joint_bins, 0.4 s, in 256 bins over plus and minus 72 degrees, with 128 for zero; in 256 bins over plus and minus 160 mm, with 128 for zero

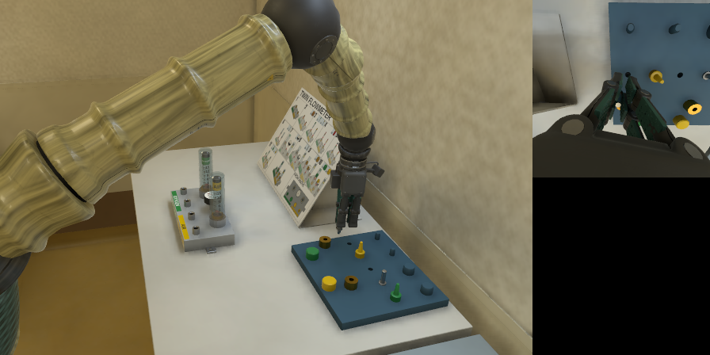R joints 122 22 17 80 -36 -49 65, 877 -325 88, 0 0 -100, -76 -65 0, 9. Torso joints 691. Base. Camera -102 -822 743, 71 54 -45, 62 -78 3

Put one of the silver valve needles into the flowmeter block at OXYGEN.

134 118 129 140 130 133 147 16 128 128 128 128
